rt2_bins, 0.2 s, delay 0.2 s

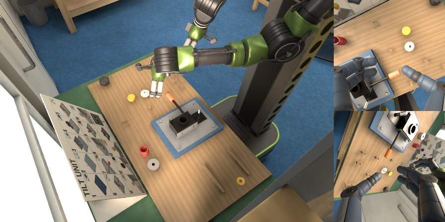R 382 -114 211, 59 12 -80, 61 57 54, 33, tips 0 -26 146, 12 24 146, -12 24 147. L 545 -86 163, 22 -13 -97, -51 -86 0, 46, tips 0 32 130, 12 -32 131, -12 -31 131. Base. Camera 793 457 886, -27 -49 -83, -85 53 -4

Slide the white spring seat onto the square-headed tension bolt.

0 116 121 143 115 121 152 188 128 128 128 128 128 128 128 128 128 129 104 127 137 141 145 159 128 128 128 128 128 128 128 128 128 128 128 128
